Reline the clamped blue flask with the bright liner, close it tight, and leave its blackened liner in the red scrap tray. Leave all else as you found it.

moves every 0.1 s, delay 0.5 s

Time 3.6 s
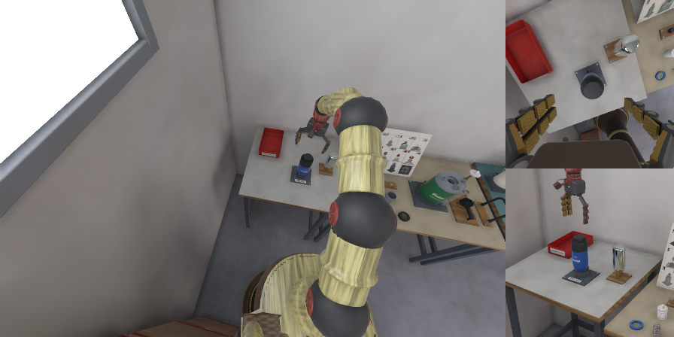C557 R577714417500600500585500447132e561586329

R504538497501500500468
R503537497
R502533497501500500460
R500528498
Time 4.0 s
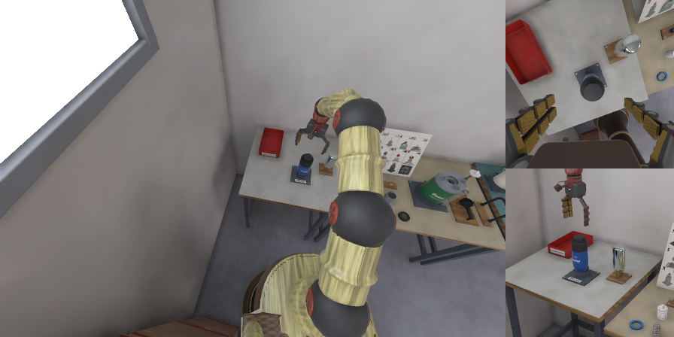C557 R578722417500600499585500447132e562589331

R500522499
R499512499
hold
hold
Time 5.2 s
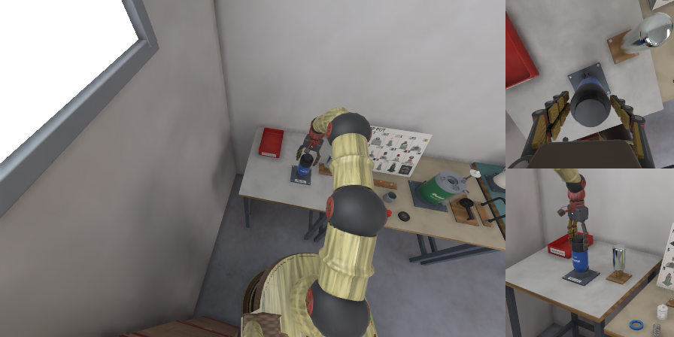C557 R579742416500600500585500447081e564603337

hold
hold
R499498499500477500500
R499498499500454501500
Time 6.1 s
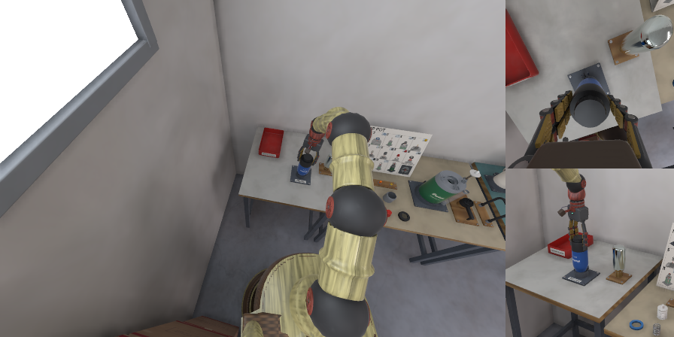C557 R579742416500600500594500465072e563603337

R501498499499443501500
R501498500499443501500
R502498500499443501500
R502498500499443501500
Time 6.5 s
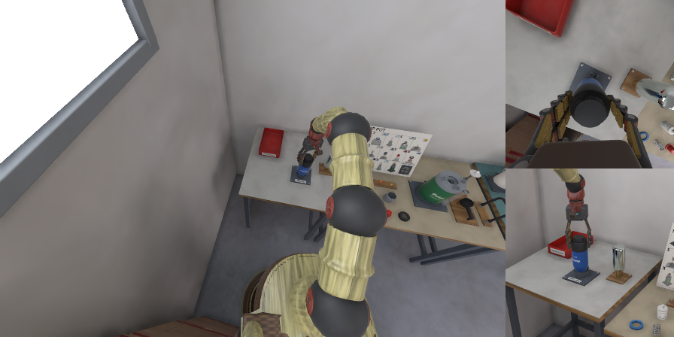C557 R579742416501600500589499545072e564603337

R502498501500443500500
R502498501500442500500
R502498502501442500500
R502498502501443500500
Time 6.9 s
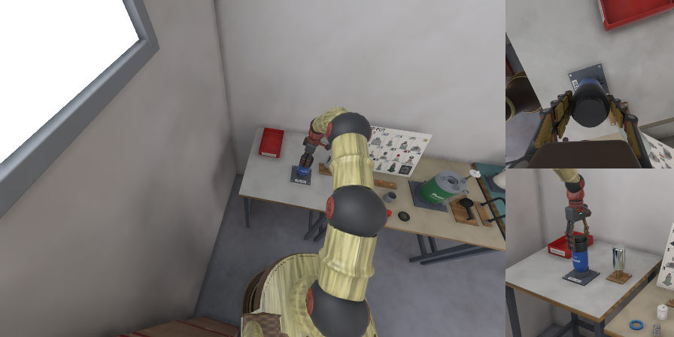C557 R579742416500600500517500599072e564603337

R501498502501447500500
R501498503501466500500
R501498503501487500500
R501498503502498500500
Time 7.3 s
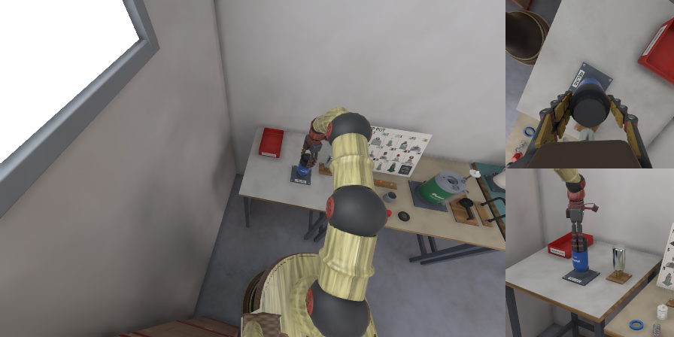C557 R579742416499600499439500579072e564604338

hold
hold
R501498503501501500510
hold
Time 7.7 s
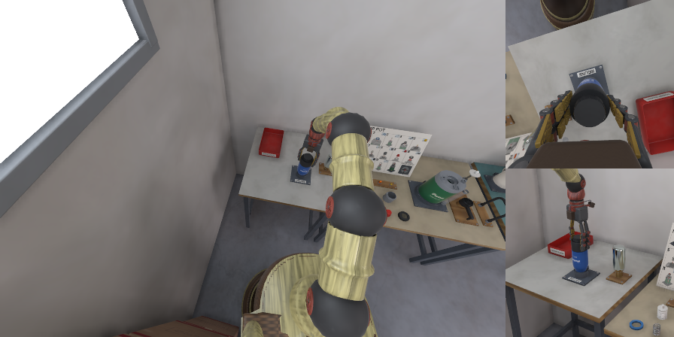C557 R579742416500600499408500539072e564604338

hold
hold
R500498501
R500497498501500500500
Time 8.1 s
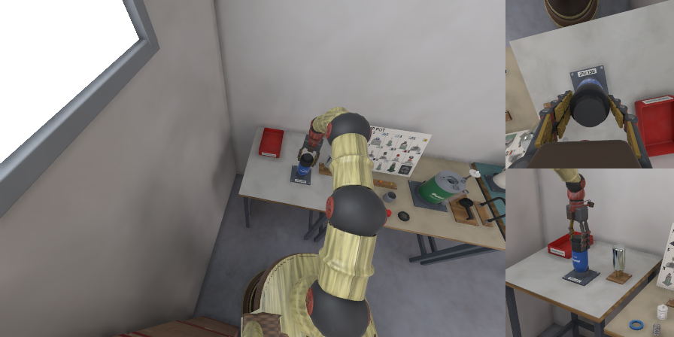C557 R579742416500600499408501539072e564604338

R500496497501504500500
R500497497501523500500
R499499498500544500500
R499499499500556500500
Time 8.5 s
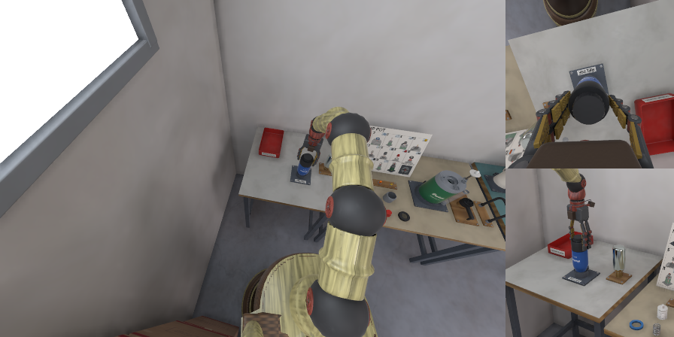C557 R579743416500600499408500539082e564604337

R500499499500558500500
R500499499500558499500
R500498498500558499500
R499498498500557500500
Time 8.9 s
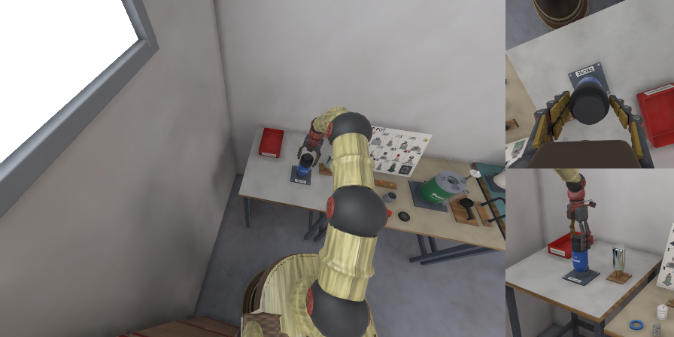C557 R579742416500600500425500566082e564603337

R500498499500557500500
R500498499500558500500
R500498499500558500500
R500498499500557500500
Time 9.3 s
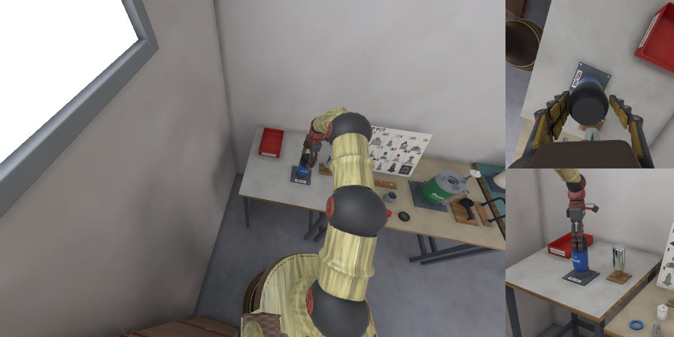C557 R579742416500600500509500600082e564603336

R500498499500557499500
R500498499500558499500
R499499498500558500500
R500499498500558500500
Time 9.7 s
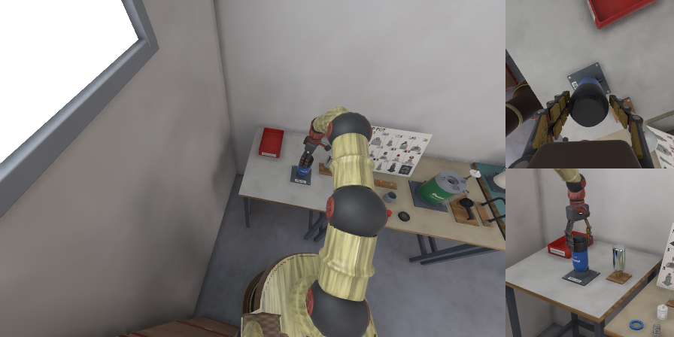C557 R579742416500600500573500568082e564603336

R500498498500557500500
R500498499500557500500
R500498499500558500500
R500498499500558500500
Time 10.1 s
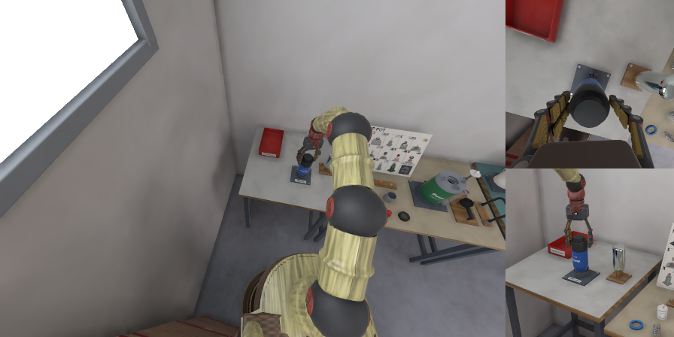C557 R579742416500600500598500482082e564603336

R499498499500557499500
R499498498500557499500
R499498498500558500500
R500498499501558500500
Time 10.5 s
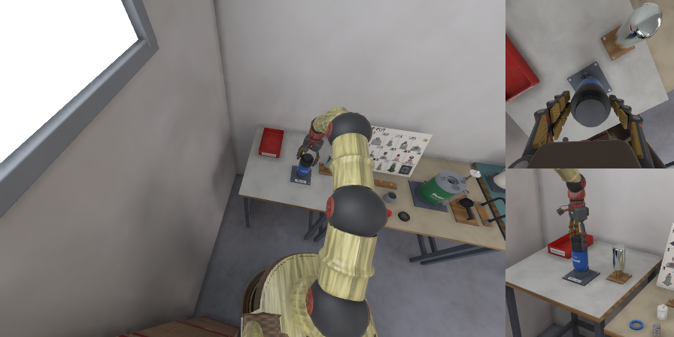C557 R579742416500600500561500421082e564603337

R500498499500557500478
R500498499500557500500
R500498499500554499500
R500499499500535499500
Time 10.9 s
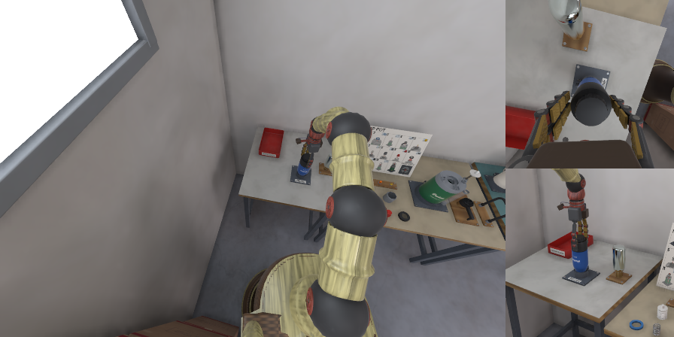C557 R579742416500600500482500402082e564603336

hold
hold
R500498499501496500500
R501498499501477500500
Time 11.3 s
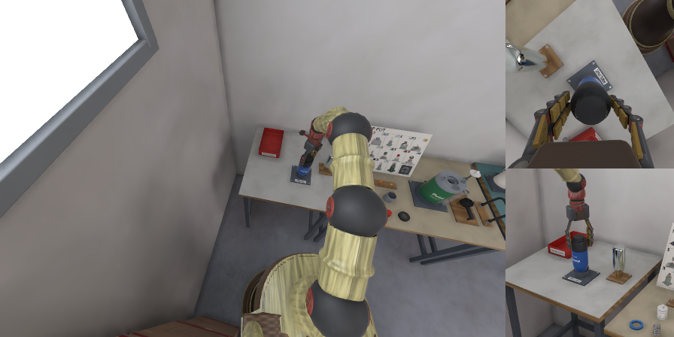C557 R579742416500600500416500445082e564603336

R501498499501455500500
R501498499500444500500
R501498500500441500500
R501498500500441500500
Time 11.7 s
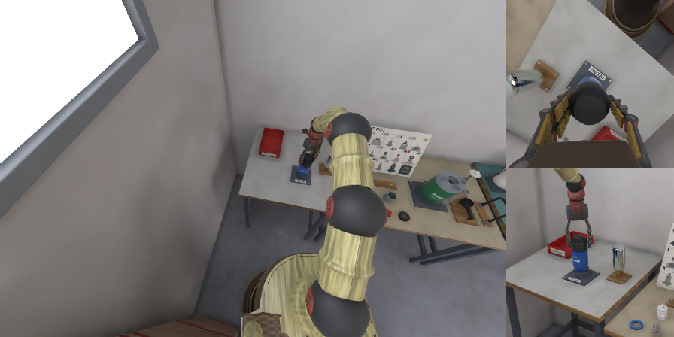C557 R579742416500600500411500454072e564603337

R502498501500441500500
R502498501500442501500
R502498501500442501500
R502498502500442500500
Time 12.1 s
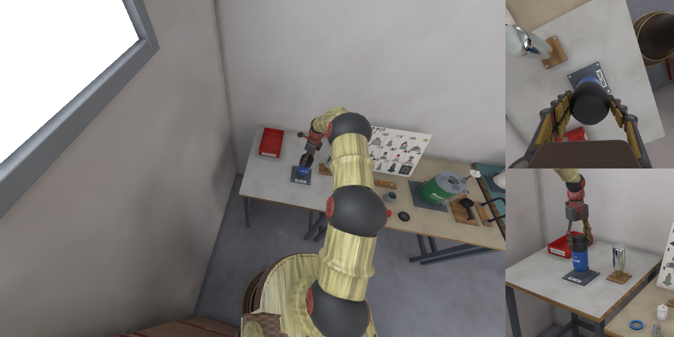C557 R579742416500600500463500407072e564603337

R501498502501441500500
R501498502501441500500
R501498503501441500500
R501498503501441501500
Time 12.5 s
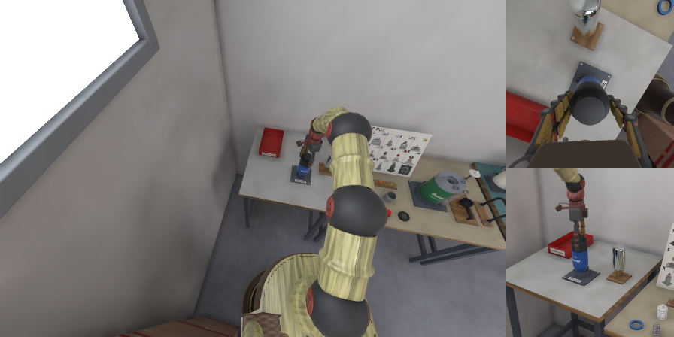C557 R579742416499600499552500415072e564603337

R500498503501442501500
R500498503501442501500
R499498503501441501500
R499498503501441502500
